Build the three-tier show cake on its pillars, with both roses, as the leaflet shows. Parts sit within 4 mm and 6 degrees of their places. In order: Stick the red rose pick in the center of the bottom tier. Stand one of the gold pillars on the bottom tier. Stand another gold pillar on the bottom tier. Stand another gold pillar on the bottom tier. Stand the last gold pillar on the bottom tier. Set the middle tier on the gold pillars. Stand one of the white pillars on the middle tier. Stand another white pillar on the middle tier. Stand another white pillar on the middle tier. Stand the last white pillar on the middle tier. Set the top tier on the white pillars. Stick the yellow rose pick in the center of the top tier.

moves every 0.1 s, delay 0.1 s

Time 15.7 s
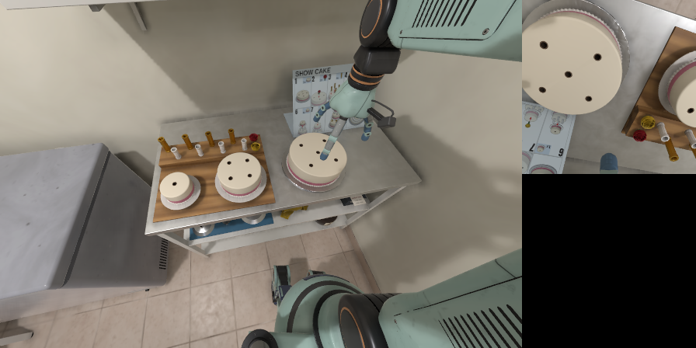C558 R552586336500600501400500504142t500418647i571541647m429541647e554505251 E502558

hold
B501502501
B502506504
B503511508
B505517512
B507522516
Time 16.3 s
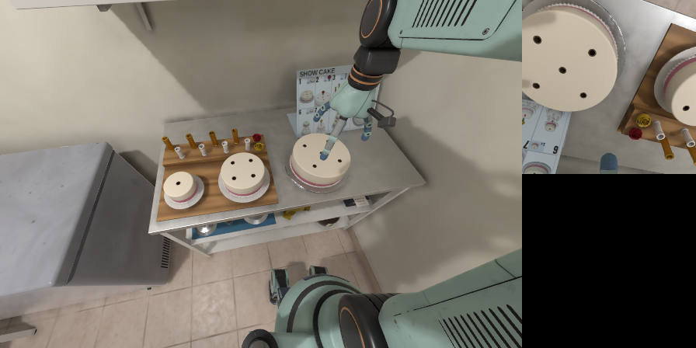C558 R552586336500600501400500504142t500418647i571541647m429541647e555505251 E502558

B508527519
B509530522
B510533524
B511535525
B511536525
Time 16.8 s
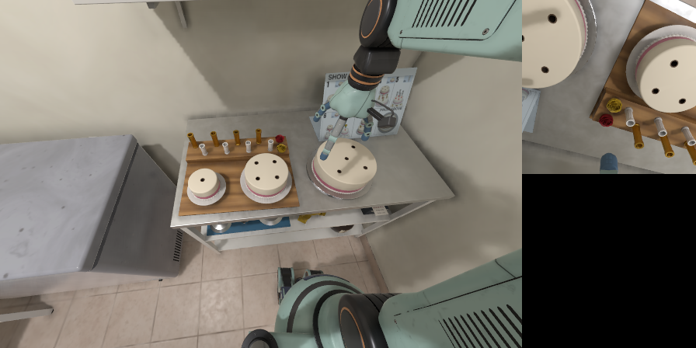C558 R552586336500600501400500504142t500418647i571541647m429541647e556505250 E502558

B510535525
B510535525
B510533524
B509530522
B508526519
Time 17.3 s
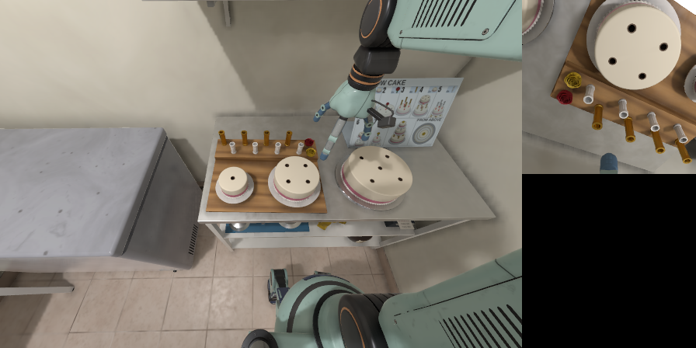C558 R552586336500600501400500504142t500418647i571541647m429541647e554505251 E502558

B507522516
B505517512
B503512508
B502506505
hold
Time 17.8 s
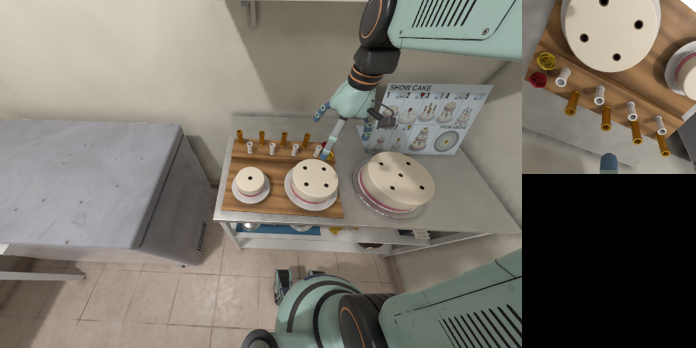C558 R552586336500600501400500504142t500418647i571541647m429541647e555505251 E502558

hold
hold
hold
hold
E491495
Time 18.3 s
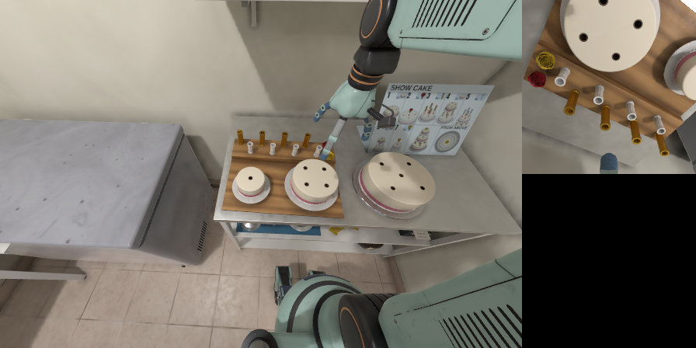C558 R552586336500600501400500504142t500418647i571541647m429541647e554505251 E502558

E468482
E439466
E420456
E421456
E443469
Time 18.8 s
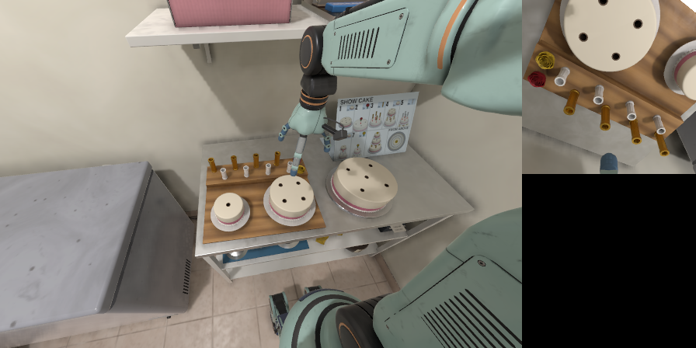C550 R524589343500600501402500479142t500418647i571541647m429541647e548508261 E488550

hold
hold
hold
hold
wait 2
R500503505500502500500t500503500i497498500m503498500
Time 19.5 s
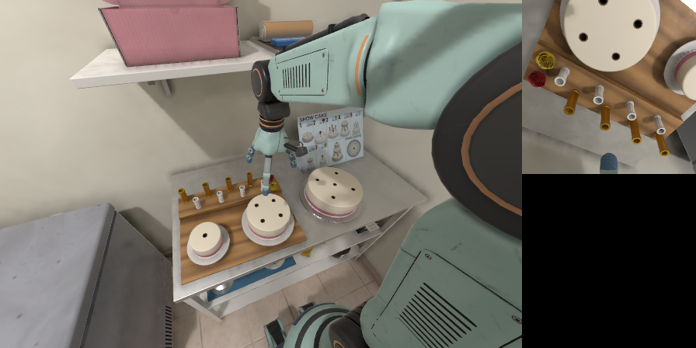C545 R507591345499600501407500464142t500418647i571541647m429541647e542510267 E479545

R500507510501504500500t500512500i490494500m510494500
R500509514501505501500i490494500m510494500
R501509515501505501500t500510500i491495500m509495500
R501511516501506500500t500507499i491495499m509495499
R500512517502507500500t500506500i491495500m509495500
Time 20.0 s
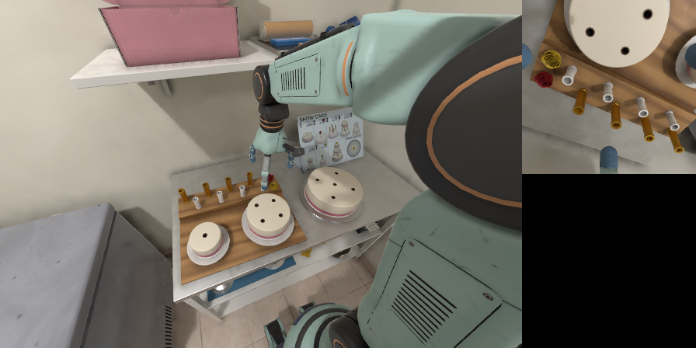C545 R507594350499600502404499471123t500430647i560535647m440535647e541511272 E479545

R500513520502507501500t500505500i491495500m510495500
R501513521502507501500t500506500i490494500m510494500
R501514521502508501500t500507500i490494500m510494500
R500514522502509501500t500508500i490494500m510494500
R500514522502508501500t500508500i490494500m510494500
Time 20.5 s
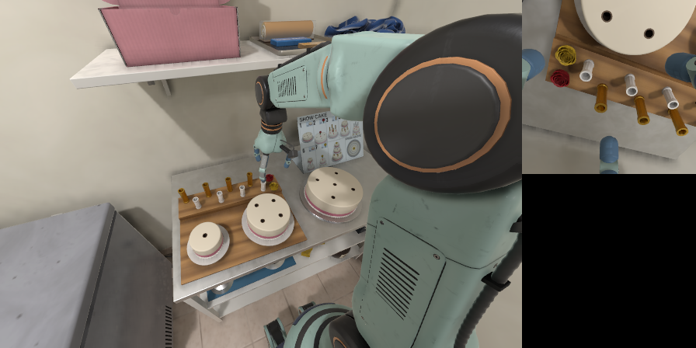C545 R507601361498600505401499484096t500440647i547527647m454527647e538514280 E479545

R501514522502508501500t500508500i490494500m510494500
R501514521502508501500t500508500i496498500m504498500
R501515521502508500500t500508500i495498500m505497500
R500515521502508500500t500511500i497498500
R500515522502508501500t500503500i495497499m505497499
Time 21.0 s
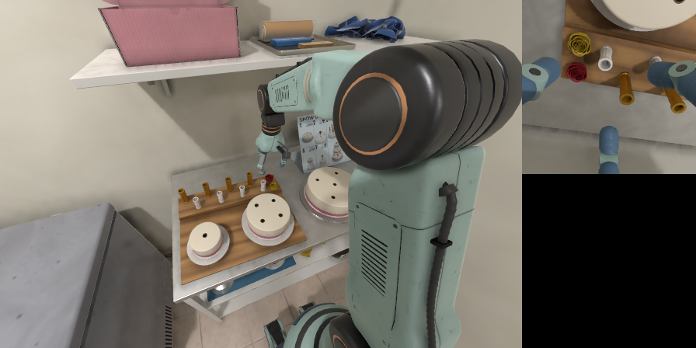C545 R508609373498600508400498500072t500452647i536521647m464521647e535519291 E479545

R501514522502508501500t500514497i480488493m520488493
R501515521502508501500t500503499i496498499m504498499
R500516520502508501500t500515496i486492495m514492495
R500517519502508501500t500499501i510506503m490506503
R500518519502508501500
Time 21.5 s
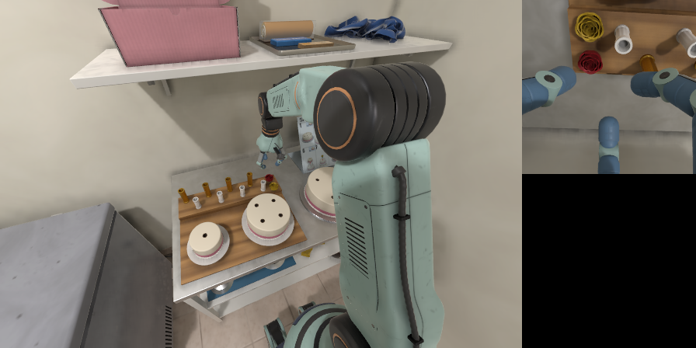C545 R508616384497599511401496514045t500463645i524514644m476514644e533525300 E479545

R500519518502508501500
R501520516502508500500t500497501
R501521514502508500500
R500521512502508501500
R500521510502507501500
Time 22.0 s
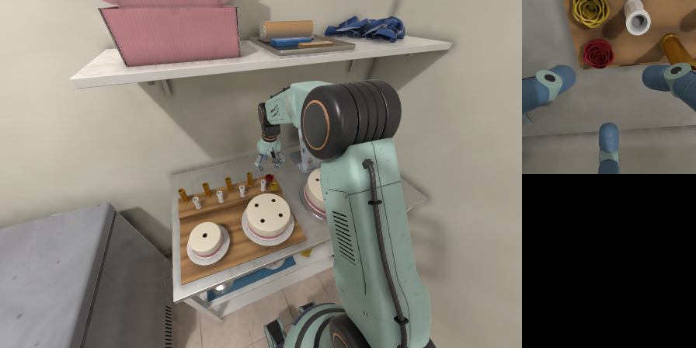C545 R508628394498599514405494530059t500462646i533519646m468519646e531532309 E479545

R500519508501506501500
R500518506501506501500
R500517503501505500500
R500514501501504500500
R500513500501503500500
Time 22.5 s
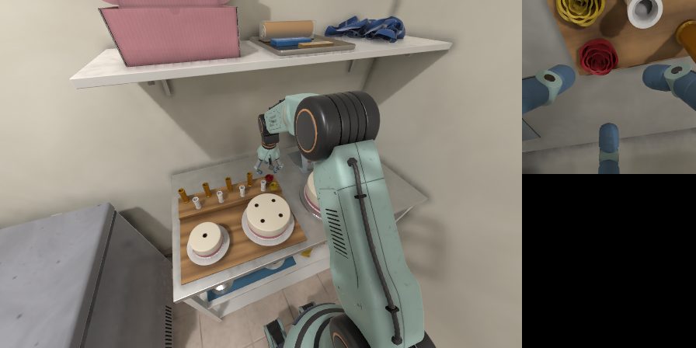C545 R508639399499599516409492541059t500462646i533519646m468519646e530537314 E479545

R501511500501502500500
hold
R500501500
hold
hold
R505506502t500505500i496498500m504498500
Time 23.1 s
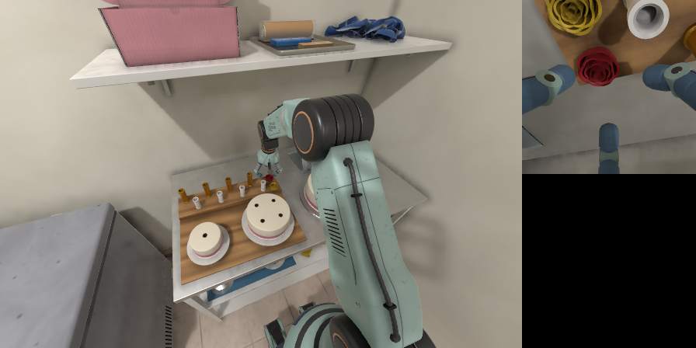C545 R508643399499598518411491544059t500462646i533519646m468519646e530539315 E479545

R510513503
R508518503i496498500m504498500
R502520501t500505500i496498500m504498500
R499520500t500504500i496498500m504498500
R500518499t500504500i496498500m504498500
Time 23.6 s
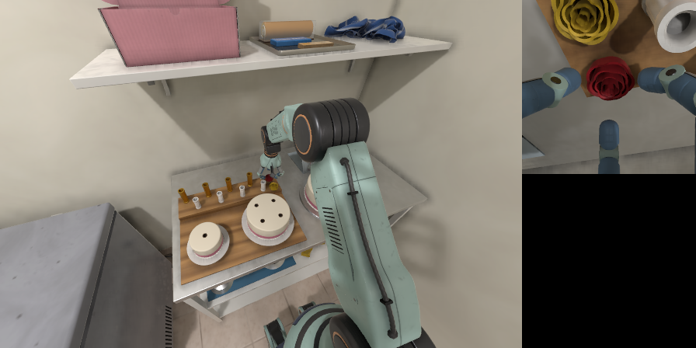C545 R511650400499598518411491544050t500468646i529517646m472517646e530542318 E479545

R500510499t500504500i496498500m504498500
R500503500t500504500i496498500m504498500
Rt500504500i496498500m504498500
Rt500504500i496497500m504498500
Rt500501500i499499500m501499500
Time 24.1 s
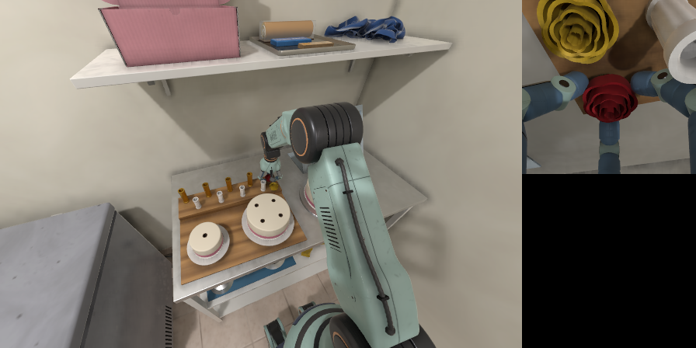C545 R511655400499598518411491544037t500474647i523514647m477514647e530544320 E479545

Rt500504499i495497498m505497498
Rt500508497i490494496m510494496
Rt500510496i488493494m512493494
R500498500
R500490500m511493495
R500481500
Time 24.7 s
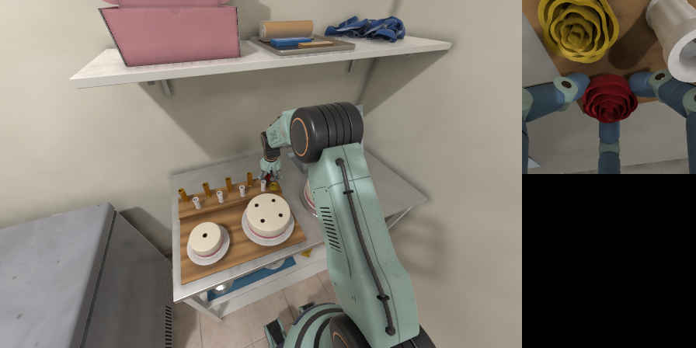C545 R511654400499598517411492544034t500475646i522513646m479513646e530544320 E479545

R501477500
R504476499500501500500
R512477497499503500500
R522478494499504500500
R532479491500504500500
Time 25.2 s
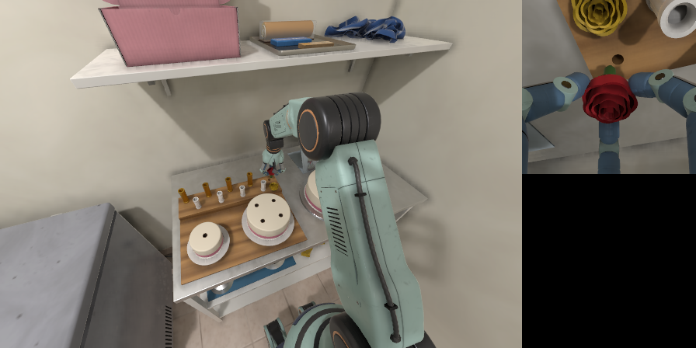C545 R515642399500599517412492546034t500475646i522513646m478513646e532538315 E479545

R539480488500505500500
R544482487499506500500
R547483487499506500500
R549485486499506500500
R549488485499505500500
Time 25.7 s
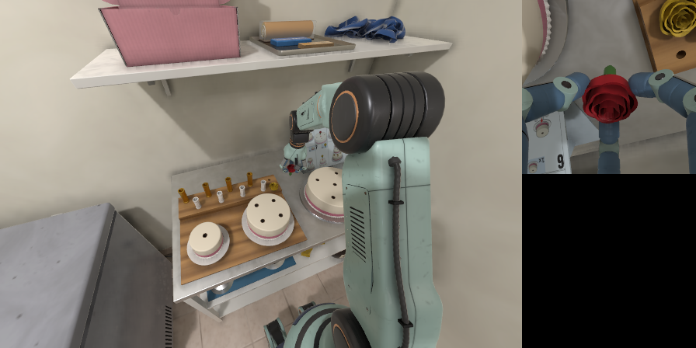C545 R538632392501599517417491555034t500475646i522513646m478513646e541528307 E479545

R549492485500505500500
R550495486500506499500
R549497486499506499500
R547499487499505500500
R542502488499505500500
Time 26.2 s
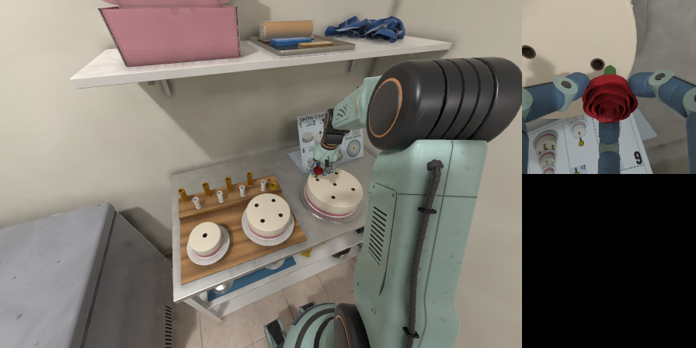C545 R565628384502599516423491563034t500475646i522513646m478513646e551523300 E479545

R536503489500505499500
R527503492500503499500
R519503494499502499500
R510502497
hold
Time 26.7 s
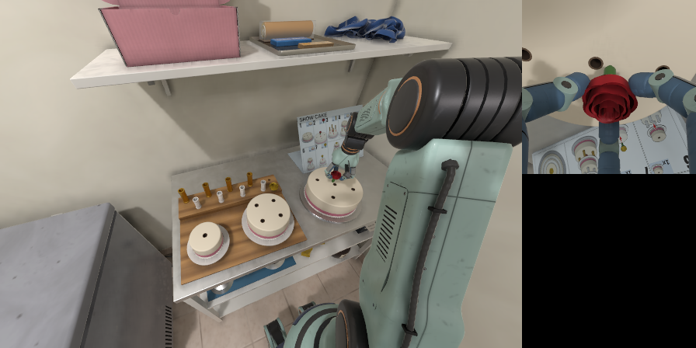C545 R581630379504599515427492568034t500475646i522513646m478512646e557523299 E479545

R500500500
hold
R501501501
R506503502501500499500
R510507503i490493496m510494496
R507511502501500499500
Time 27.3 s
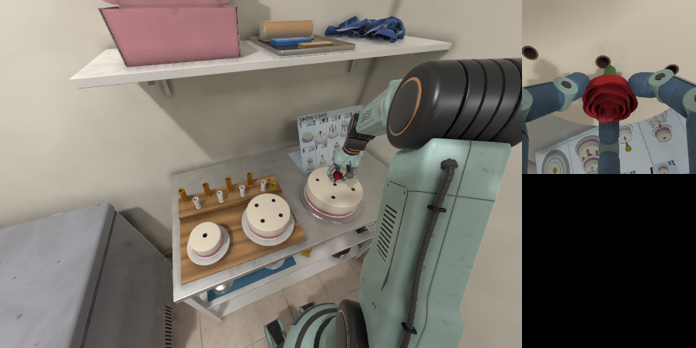C545 R583631380505599516427493568034t500475646i522513646m478513646e557523300 E479545

R503515501
R501517500
R500517500
R500515500
R500513500
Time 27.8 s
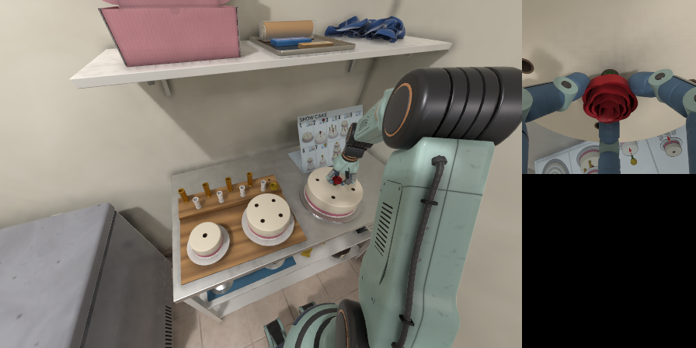C545 R584639380505599516427493568034t500475646i522513646m479513646e559526303 E479545

R500508500
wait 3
Rt500505498i495497498m505497498
Rt500499500i499500500m501500500
Rt500498500i502501500m498501500
Rt500496500i504502500m496502500
Rt500492500i507504500m493504500
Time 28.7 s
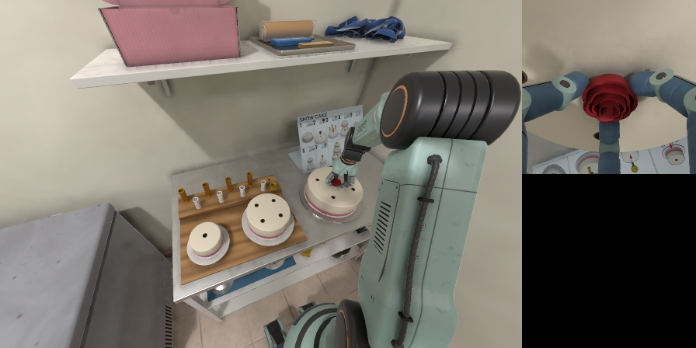C545 R584642381505599516427493568037t500473647i523514646m477513646e559527305 E479545

Rt500492500i507504500m493504500
Rt500495500i504503500
Ri502501500
R500494500
R500483500
